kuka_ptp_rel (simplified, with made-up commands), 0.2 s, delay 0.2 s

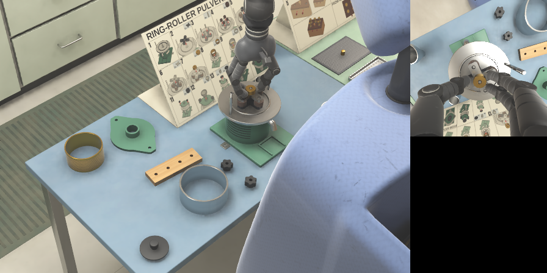R joints 95 49 -112 106 -71 -2 75, 715 -323 178, -1 1 -100, 32 95 0, 33, tips 0 -29 176, 15 27 178, -15 27 178. Torso joints 834. Base. Camera -312 582 1360, 57 -41 -71, -58 -82 1

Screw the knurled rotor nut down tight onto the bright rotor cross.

GRIP(24.4)
SET_thumb({thumb_x 0.0, thumb_y 2.1, thumb_z 0.0})
SET_index({index_x 0.0, index_y -2.4, index_z 0.0})
SET_middle({middle_x 0.0, middle_y -2.3, middle_z 0.0})
